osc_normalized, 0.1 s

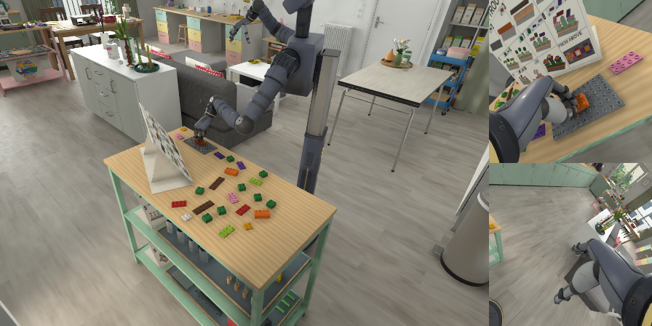R 457 -168 465, 0 0 -100, 100 0 0, 96, tips 15 -12 123, 21 106 124, 4 106 125, -13 107 122, -28 104 102. L 471 340 40, 1 2 -100, -38 -93 -2, 0, tips 15 -40 123, 23 -53 124, 6 -54 122, -10 -41 65, -22 -39 59. Base. Camera -294 1599 893, 30 -76 -57, -92 -38 3

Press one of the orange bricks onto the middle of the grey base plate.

[0.000, 0.000, 0.000, 0.000, 0.000, 0.000, -1.00, 0.000, 0.000, 0.000, 0.000, 0.000, 0.000, 0.000, 0.000, 0.000, 0.000, 0.000, 0.000, 0.000, 0.000, 0.000, -0.002, 0.000, -0.027, 0.000, 0.000, 0.000, 0.87, 0.000, 0.000, 0.000, 0.000, -0.008, 0.006, 0.000, -0.005, 0.008, 0.000, 0.000, 0.000, 0.000, 0.000, 0.000, 0.000, 0.000, 0.000]
